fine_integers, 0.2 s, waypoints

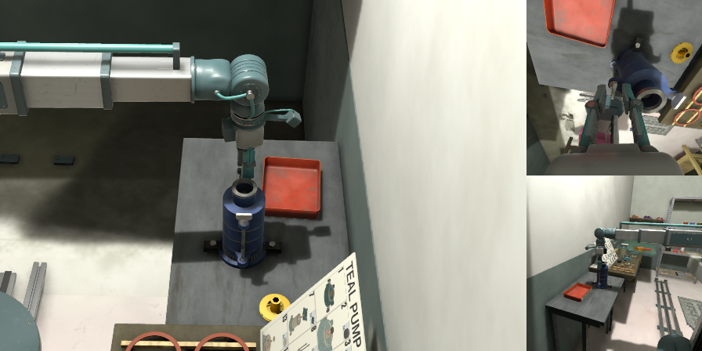R 758 55 162, 0 0 -100, 23 -97 0, 27. Base. Camera 745 -977 1252, 3 68 -73, 100 0 4
75794,5499,16186,-31178,-3679,23,2651,0,0,0

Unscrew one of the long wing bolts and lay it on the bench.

75789,5501,15746,-31197,-3681,-182,2652,0,-64,-1
